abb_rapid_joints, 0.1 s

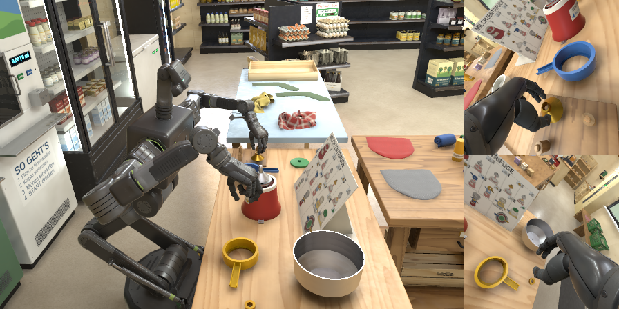R joints 146 77 -105 110 -85 81 -156, 458 -360 302, 0 0 -100, 99 17 0, 26, tips 15 26 124, 24 67 126, 6 67 125, -10 40 66, -21 39 60. L joints 123 108 -115 126 97 -57 -24, 347 379 73, 0 -1 -100, -77 64 0, 35, tips 15 -21 124, 24 -72 126, 6 -72 126, -10 -40 66, -21 -39 60. Torso joints 174. Base. Camera 678 -1235 922, -24 85 -47, 97 25 -4
T_ROB_R: MoveAbsJ [146.4,77.2,-105.3,110.2,-84.9,80.8,-155.8], vmax, fine, tool0;
T_ROB_R: g_MoveTo 25.9;
T_ROB_R: Set_thumb [15.2,26.2,124.1];
T_ROB_R: Set_index [23.7,67.3,125.5];
T_ROB_R: Set_middle [6.5,66.9,125.0];
T_ROB_R: Set_ring [-9.6,40.4,66.1];
T_ROB_R: Set_little [-21.0,38.9,59.9];
T_ROB_L: MoveAbsJ [123.0,108.1,-115.0,126.1,97.4,-57.3,-24.5], vmax, fine, tool0;
T_ROB_L: g_MoveTo 35.4;
T_ROB_L: Set_thumb [14.9,-21.5,124.3];
T_ROB_L: Set_index [23.5,-71.8,125.6];
T_ROB_L: Set_middle [6.3,-72.0,125.5];
T_ROB_L: Set_ring [-9.8,-40.0,66.4];
T_ROB_L: Set_little [-21.4,-39.4,60.1];
Set_torso [173.7];
Set_base [0.0,0.0,0.0];

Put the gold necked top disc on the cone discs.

T_ROB_R: g_MoveTo 26.0;
T_ROB_R: Set_thumb [15.1,25.5,124.3];
T_ROB_R: Set_index [23.5,68.0,125.4];
T_ROB_R: Set_middle [6.5,67.0,125.0];
T_ROB_R: Set_ring [-9.7,40.5,65.8];
T_ROB_R: Set_little [-21.2,39.3,59.5];
T_ROB_L: MoveAbsJ [121.8,108.1,-116.6,125.9,96.4,-54.9,-25.3], vmax, fine, tool0;
T_ROB_L: g_MoveTo 26.5;
T_ROB_L: Set_thumb [14.9,-25.4,124.3];
T_ROB_L: Set_index [23.5,-65.9,125.6];
T_ROB_L: Set_middle [6.3,-66.4,125.5];
T_ROB_L: Set_ring [-10.6,-40.0,65.9];
T_ROB_L: Set_little [-21.2,-39.4,60.2];
